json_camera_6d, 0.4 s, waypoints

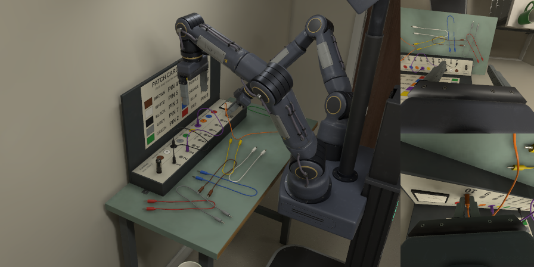R 131 -101 2082, -65 62 44, -6 54 -84, 10. L -17 -127 1467, 6 86 51, -52 46 -72, 100. Base. Camera 1110, 0 -85 -53
{"right": {"position": [0.131, -0.101, 2.082], "rotation": [0.757, 0.574, 0.312, -0.059, 0.536, -0.842], "gripper": 0.010}, "left": {"position": [-0.017, -0.127, 1.467], "rotation": [0.852, 0.221, -0.474, -0.519, 0.462, -0.719], "gripper": 0.100}, "base": [0.000, 0.000, 0.000]}

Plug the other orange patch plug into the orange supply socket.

{"right": {"position": [0.131, -0.101, 2.082], "rotation": [0.761, 0.571, 0.309, -0.059, 0.534, -0.843], "gripper": 0.024}, "left": {"position": [-0.017, -0.127, 1.467], "rotation": [0.852, 0.221, -0.474, -0.519, 0.462, -0.719], "gripper": 0.100}, "base": [0.000, 0.000, 0.000]}
